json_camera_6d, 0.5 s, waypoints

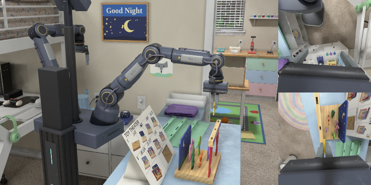R 365 66 1504, 0 96 27, -93 -10 35, 5. L -406 -208 2150, 0 96 27, -86 -14 50, 110. Base. Camera 789, 0 -96 -27
{"right": {"position": [0.365, 0.066, 1.504], "rotation": [-0.359, 0.254, -0.898, -0.933, -0.095, 0.347], "gripper": 0.005}, "left": {"position": [-0.406, -0.208, 2.150], "rotation": [-0.517, 0.231, -0.824, -0.856, -0.136, 0.499], "gripper": 0.110}, "base": [0.000, 0.000, 0.000]}

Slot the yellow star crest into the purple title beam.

{"right": {"position": [0.364, 0.114, 1.465], "rotation": [-0.360, 0.251, -0.898, -0.933, -0.093, 0.348], "gripper": 0.000}, "left": {"position": [-0.406, -0.208, 2.150], "rotation": [-0.517, 0.232, -0.824, -0.856, -0.136, 0.499], "gripper": 0.110}, "base": [0.000, 0.000, 0.000]}
